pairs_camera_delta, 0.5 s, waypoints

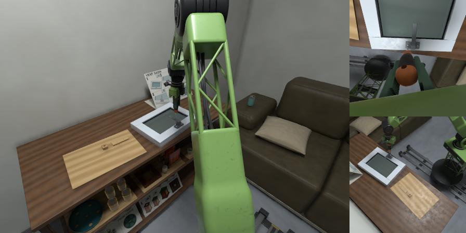R 12 -60 1044, 0 83 56, 43 -51 75, 31. Camera 738, 0 -83 -56

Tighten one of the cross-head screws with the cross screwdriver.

position x=+0 y=+0 z=+0 rotation rx=+0.0 ry=-37.6 rz=-25.2 grip=-30
